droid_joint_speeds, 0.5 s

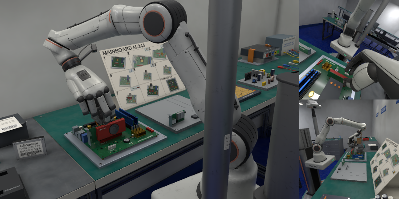R joints -30 27 81 -53 144 147, 454 214 108, 2 -19 -98, -99 -17 1, 21, tips 22 45 177, 34 87 178, 9 87 178, -14 58 87, -31 56 81. Torso joints 423. Base. Camera -427 494 534, 82 -43 -38, -48 -88 -4

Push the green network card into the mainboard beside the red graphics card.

[0.36, -0.31, 0.31, -0.10, -0.06, -0.37, 0.85, 0.000, 0.000, 0.000, 0.000, 0.000, 0.000, 0.000, 0.000, 0.000, 0.000, -0.001, 0.010, 0.000, 0.000, 0.003, 0.000, 0.000, 0.000, 0.000]
